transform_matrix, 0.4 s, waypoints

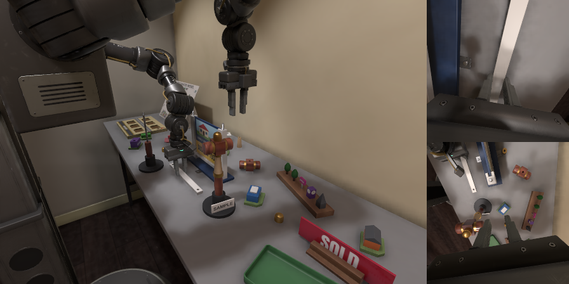R 488 -179 304, 0 0 -100, 100 -9 0, 30. L 388 50 16, 0 0 -100, -100 9 0, 23. Camera 15 -683 489, 55 74 -39, 80 -61 -3
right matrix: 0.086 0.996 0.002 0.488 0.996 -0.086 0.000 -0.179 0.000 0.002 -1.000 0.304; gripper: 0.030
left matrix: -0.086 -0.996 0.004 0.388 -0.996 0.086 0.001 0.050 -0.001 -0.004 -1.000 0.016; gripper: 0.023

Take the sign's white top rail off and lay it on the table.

right matrix: 0.086 0.996 0.002 0.488 0.996 -0.086 0.000 -0.179 0.000 0.002 -1.000 0.303
left matrix: -0.085 -0.996 0.004 0.388 -0.996 0.085 0.001 0.050 -0.001 -0.004 -1.000 0.014; gripper: 0.045
